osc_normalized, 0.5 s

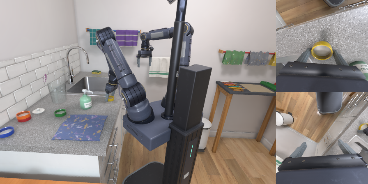R 428 -170 1154, 0 0 -100, 0 100 0, 110. L 440 158 931, 22 13 -97, -51 86 0, 78. Base. Camera -564 657 1451, 73 -56 -39, -60 -80 3

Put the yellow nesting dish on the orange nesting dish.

[0.000, 0.000, 0.000, 0.000, 0.000, 0.000, -1.00, -0.002, 0.000, 0.002, 0.000, 0.000, 0.000, -0.27, 0.000, 0.000, 0.000]
